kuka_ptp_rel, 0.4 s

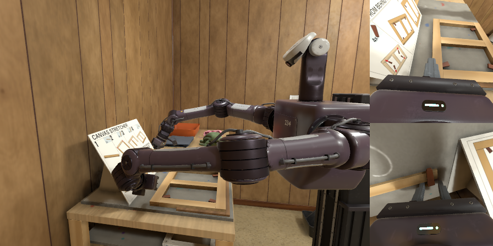R joints 100 50 -122 49 -45 26 116, 691 -481 33, 45 14 -88, 17 96 24, 34. L joints 91 21 -106 56 -36 57 -129, 617 -23 83, -16 -83 -53, -98 19 0, 0. Torso joints 671. Base. Camera 470 706 444, 2 -99 -17, -100 -2 0

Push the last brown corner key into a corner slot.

R: PTP_REL {A1 -0.26, A2 -0.23, A3 0.02, A4 -0.30, A5 0.05, A6 0.15, A7 0.04}
R: GRIP(0.1)
L: PTP_REL {A1 -0.02, A2 -0.16, A3 -0.08, A4 -0.27, A5 0.03, A6 0.14, A7 0.00}
